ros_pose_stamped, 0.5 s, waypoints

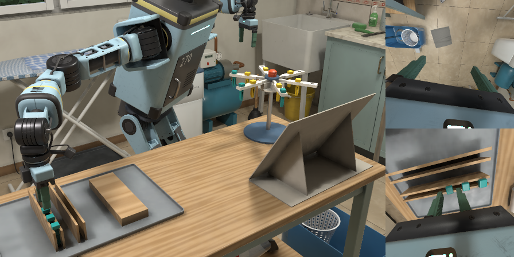R 69 -845 100, 0 -1 -100, 86 -51 0, 32. L 162 539 238, 0 0 -100, -77 64 0, 110. Base. Camera 856 -1549 770, -39 82 -42, 90 43 0
right_pose: {position: {x: 0.0687, y: -0.8452, z: 0.1001}, orientation: {x: 0.869, y: 0.495, z: -0.001, w: 0.003}}
right_gripper: {position: 0.0319}
left_pose: {position: {x: 0.1621, y: 0.5390, z: 0.2385}, orientation: {x: -0.423, y: 0.906, z: 0.000, w: 0.001}}
left_gripper: {position: 0.1100}
base: {forward: 0.0000, left: 0.0000, turn_left: 0.000}

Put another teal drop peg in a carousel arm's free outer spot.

right_pose: {position: {x: 0.0686, y: -0.8461, z: 0.0806}, orientation: {x: 0.869, y: 0.495, z: -0.001, w: 0.003}}
base: {forward: 0.0000, left: -0.0001, turn_left: 0.000}
